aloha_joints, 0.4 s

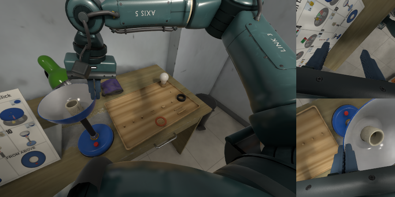R joints 112 20 -95 100 -67 76 80, 406 27 260, 2 24 -97, 1 97 24, 3. L joints 115 73 -88 108 105 -111 -20, 381 360 300, 1 0 -100, -86 -52 -1, 64. Torso joints 320. Base. Head -22 45. Camera 105 -30 501, 66 -26 -71, -37 -93 0
[2.007, 1.269, -1.542, 1.892, 1.840, -1.939, -0.351, 0.58, 1.961, 0.341, -1.653, 1.741, -1.176, 1.320, 1.388, 0.02, 0.320, 0.000, 0.000, 0.000, -0.380, 0.784]

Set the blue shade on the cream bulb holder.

[2.008, 1.269, -1.542, 1.892, 1.840, -1.939, -0.351, 0.58, 1.961, 0.341, -1.654, 1.743, -1.177, 1.319, 1.389, 0.18, 0.320, 0.000, 0.000, 0.000, -0.379, 0.784]
